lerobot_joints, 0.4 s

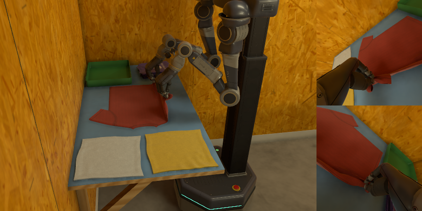R joints 22 -8 -34 121 -10 -85 8, 372 -142 849, -12 0 -99, 99 0 -12, 0, tips 16 39 125, 22 50 126, 2 47 124, -12 47 122, -28 49 109. L joints -57 -1 37 130 -13 -102 21, 355 139 906, -12 -2 -99, -99 -12 12, 0, tips 16 -39 125, 22 -52 126, 2 -46 125, -12 -47 122, -27 -49 110. Torso joints 600. Base. Camera 563 1373 1564, -12 -86 -50, -99 14 -1
{"right_j1.pos": 22.3, "right_j2.pos": -7.9, "right_j3.pos": -33.9, "right_j4.pos": 121.3, "right_j5.pos": -9.6, "right_j6.pos": -85.0, "right_j7.pos": 8.4, "right_grip.pos": 0, "right_thumb_x.pos": 15.6, "right_thumb_y.pos": 38.8, "right_thumb_z.pos": 124.7, "right_index_x.pos": 22.4, "right_index_y.pos": 50.4, "right_index_z.pos": 125.7, "right_middle_x.pos": 2.5, "right_middle_y.pos": 46.6, "right_middle_z.pos": 124.4, "right_ring_x.pos": -12.5, "right_ring_y.pos": 47.0, "right_ring_z.pos": 122.0, "right_little_x.pos": -27.7, "right_little_y.pos": 49.2, "right_little_z.pos": 109.4, "left_j1.pos": -57.0, "left_j2.pos": -0.6, "left_j3.pos": 37.1, "left_j4.pos": 129.7, "left_j5.pos": -12.8, "left_j6.pos": -101.8, "left_j7.pos": 21.1, "left_grip.pos": 0, "left_thumb_x.pos": 16.0, "left_thumb_y.pos": -39.3, "left_thumb_z.pos": 125.0, "left_index_x.pos": 22.1, "left_index_y.pos": -51.9, "left_index_z.pos": 126.2, "left_middle_x.pos": 2.5, "left_middle_y.pos": -46.2, "left_middle_z.pos": 124.8, "left_ring_x.pos": -12.4, "left_ring_y.pos": -47.2, "left_ring_z.pos": 121.9, "left_little_x.pos": -27.3, "left_little_y.pos": -48.9, "left_little_z.pos": 109.5, "t1.pos": 599.9, "forward.pos": 0.0, "left.pos": 0.0, "turn_left.pos": 0.0}

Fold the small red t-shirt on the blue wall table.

{"right_j1.pos": 22.2, "right_j2.pos": -2.4, "right_j3.pos": -34.7, "right_j4.pos": 118.9, "right_j5.pos": -7.1, "right_j6.pos": -89.9, "right_j7.pos": 10.4, "right_grip.pos": 0, "right_thumb_x.pos": 19.8, "right_thumb_y.pos": 72.8, "right_thumb_z.pos": 107.2, "right_index_x.pos": 18.3, "right_index_y.pos": 29.8, "right_index_z.pos": 115.5, "right_middle_x.pos": 5.0, "right_middle_y.pos": 39.5, "right_middle_z.pos": 121.2, "right_ring_x.pos": -12.5, "right_ring_y.pos": 47.9, "right_ring_z.pos": 122.0, "right_little_x.pos": -27.6, "right_little_y.pos": 49.2, "right_little_z.pos": 109.4, "left_j1.pos": -51.7, "left_j2.pos": 9.5, "left_j3.pos": 40.0, "left_j4.pos": 124.4, "left_j5.pos": -11.5, "left_j6.pos": -104.2, "left_j7.pos": 5.7, "left_grip.pos": 0, "left_thumb_x.pos": 19.0, "left_thumb_y.pos": -74.6, "left_thumb_z.pos": 107.2, "left_index_x.pos": 18.2, "left_index_y.pos": -29.9, "left_index_z.pos": 115.9, "left_middle_x.pos": 4.6, "left_middle_y.pos": -39.1, "left_middle_z.pos": 120.9, "left_ring_x.pos": -12.5, "left_ring_y.pos": -47.2, "left_ring_z.pos": 121.9, "left_little_x.pos": -27.2, "left_little_y.pos": -48.9, "left_little_z.pos": 109.5, "t1.pos": 599.9, "forward.pos": 0.1, "left.pos": 0.0, "turn_left.pos": 0.0}
